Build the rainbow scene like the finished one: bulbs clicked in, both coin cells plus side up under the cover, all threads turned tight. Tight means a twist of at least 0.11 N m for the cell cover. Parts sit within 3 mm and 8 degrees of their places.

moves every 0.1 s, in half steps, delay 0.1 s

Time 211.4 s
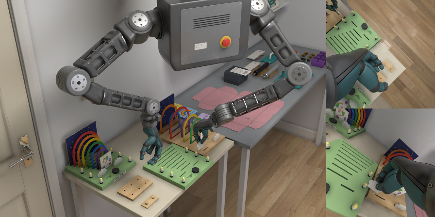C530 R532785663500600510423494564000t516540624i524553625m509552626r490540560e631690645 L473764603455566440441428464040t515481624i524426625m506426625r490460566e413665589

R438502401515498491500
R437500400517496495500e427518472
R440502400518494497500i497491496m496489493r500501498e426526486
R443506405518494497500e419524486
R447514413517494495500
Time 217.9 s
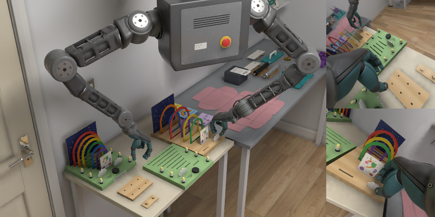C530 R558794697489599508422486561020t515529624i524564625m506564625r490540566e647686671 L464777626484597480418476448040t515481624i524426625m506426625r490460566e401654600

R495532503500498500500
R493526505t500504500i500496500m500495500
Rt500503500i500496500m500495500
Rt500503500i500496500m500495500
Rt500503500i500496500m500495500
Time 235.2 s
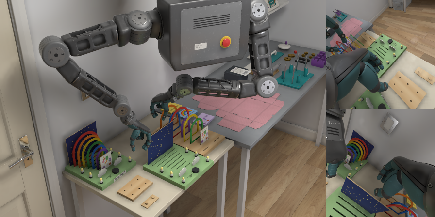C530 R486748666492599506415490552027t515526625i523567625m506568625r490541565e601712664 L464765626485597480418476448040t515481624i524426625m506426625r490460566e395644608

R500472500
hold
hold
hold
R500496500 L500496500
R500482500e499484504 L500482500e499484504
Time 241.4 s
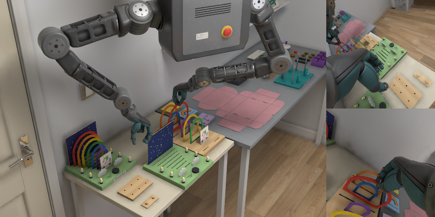C530 R510763719488599509422485561000t515542624i524554625m506554625r490541560e623696693 L466755624485597480420476445040t515481624i524426625m506426625r490460566e397634604

Rr500501497
R498494499
R500466500
R500434500r500501499
R502412501
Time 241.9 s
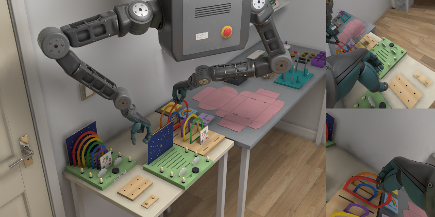C530 R510758719488599509422485561000t515542624i524554625m506554625r490542557e624696694 L466755624485597480420476445040t515481624i524426625m506426625r490460566e397634604

R500404500
R500402500e506494518
R504408495e504494517
R519432472e518488497
R541460443e538478475
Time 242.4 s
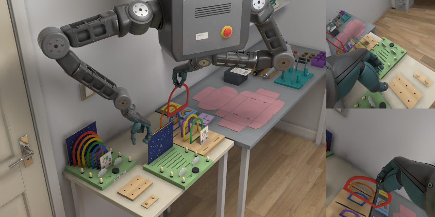C530 R510734718488599510422485561000t515542624i524554625m506554625r490542556e627693697 L466755624485597480420476445040t515481624i524426625m506426625r490460566e397634605

R558484418e557466459
R559492411e556460454
R525488410501500498500e520486446
R483482416503500497500
R445484417505500497500
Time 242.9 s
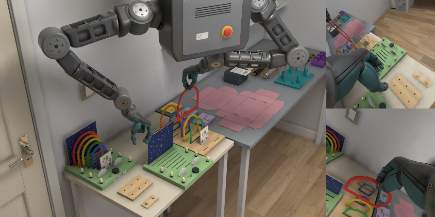C530 R521730697489599510422485561000t515542624i524554625m506554625r490542556e637687688 L466755624485597480420476445040t515481624i524426625m506426625r490460566e397634605

R429494414507500495500
R421500410507498495500
R422504413505498494500e409532434
R429526420504498495500
R436552431504500498500
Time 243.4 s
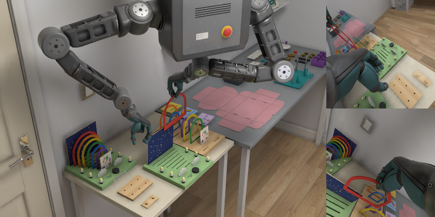C530 R503729676493599516421485559000t515542624i524554625m506554625r490542556e618697668 L466755624485597480420476445040t515481624i524426625m506426625r490460566e397634604

R451580444504500498500
R461596456
R468604461e459512499
R469602465500500500500
R472588471501498498500
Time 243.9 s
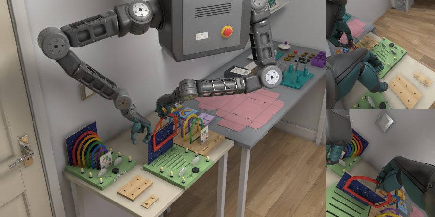C530 R491751663495598518421485559000t515542624i524554625m506554625r490542556e604700662 L466755624485597480420476445040t515481624i524426625m506426625r490460566e397634604

R478568476
R488538487500500500500
R495514496
hold
hold
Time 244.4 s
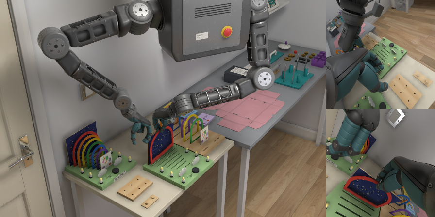C530 R487763658495598519420485559000t515542624i524554625m506554625r490542556e596701661 L466755624485597480420476445040t515481624i524426625m506426625r490460566e397634605

hold
R500500500500500497500
hold
R502504501500500497500
R505506504
R505508507
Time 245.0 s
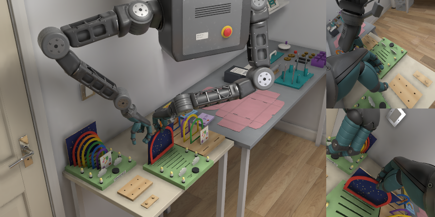C530 R487763659497598519420486559000t515542624i524554625m506554625r490542556e596701661 L466755624485597480420476445040t515481624i524426625m506426625r490460566e397634605

R505506507
R508504507
R510502506
R512502505
R512502505
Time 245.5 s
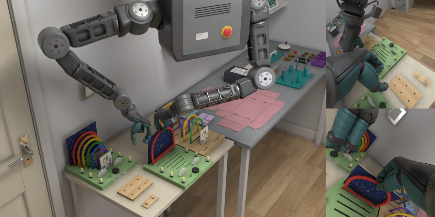C530 R489765660497598519420486559000t515542624i524554625m506554625r490542556e597701662 L466755624485597480420476445040t515481624i524426625m506426625r490460566e397634605

R512502505
R509502505
R502502501
R494500498
R490500494i497489496r500501499
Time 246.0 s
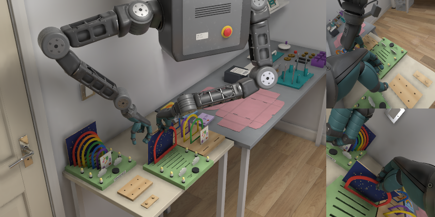C530 R491765661497598519420486559000t515542624i524554625m506554625r490542556e599701662 L466755624485597480420476445040t515481624i524426625m506426625r490460566e397634605

R491500492
R491502492
R492502491
R492500491
R494500492
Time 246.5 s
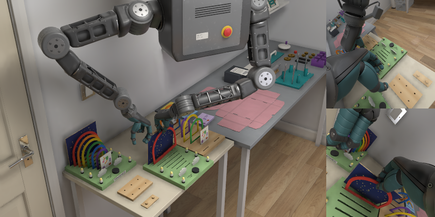C530 R489765660497598519420486559000t515542624i522554625m506554625r490543555e597701661 L466755624485597480420476445040t515481624i524426625m506426625r490460566e397634605

R494502495497500500500
R497504497496500502500
R500506503495500503500
R503508508493500505500
R506508511493500505500
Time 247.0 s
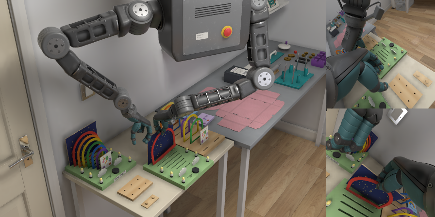C530 R488766658496599516420487559000t515542625i522554625m506554625r490543555e596701661 L466755624485597480420476445040t515481624i524426625m506426625r490460566e397634605

R506508511495500503500
R506510511496500502500
R505508510496500502500
R506508508496500502500
R508510509496500502500
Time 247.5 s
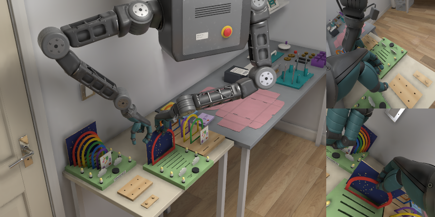C530 R489768661493599512421487559000t515542624i522554625m506554625r490543555e599702663 L466755624485597480420476445040t515481624i524426625m506426625r490460566e397634604

R508514512
R502500501501500498500
hold
R500500497
hold
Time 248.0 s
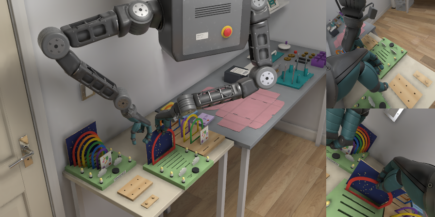C530 R489768661492599510420488559000t515542624i522554625m506554625r490543555e599702664 L466755624485597480420476445040t515481624i524426625m506426625r490460566e397634604

hold
hold
R500490500
R500480500
R500476497
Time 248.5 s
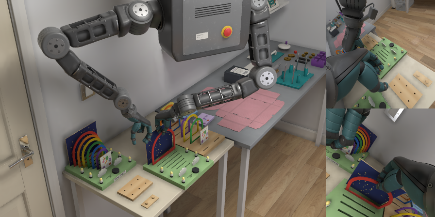C530 R489767661492599511420488559000t515542624i522554625m506554625r490543555e599702664 L466755624485597480420476445040t515481624i524426625m506426625r490460566e397634605

R497478495503500500500
R492484488510502495500
R488490484515502492500
R491496486
R497498495505500497500
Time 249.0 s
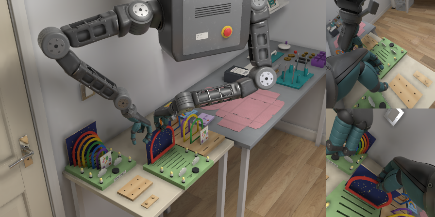C530 R488763659495599516421487559000t515542624i522555625m506554625r490543555e597701660 L466755624485597480420476445040t515481624i524426625m506426625r490460566e397634605

hold
Rt501521491m499490495
hold
hold
R502502501496498502500
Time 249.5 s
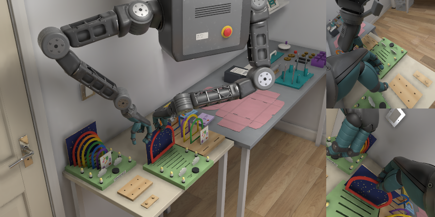C530 R487762658497598518420486559000t515542624i522555625m505554625r490543555e596701659 L466755624485597480420476445040t515481624i524426625m506426625r490460566e397634605

R500506503493496502500
R503508505493496502500
R503510505
R505508507499498502500
R505508507
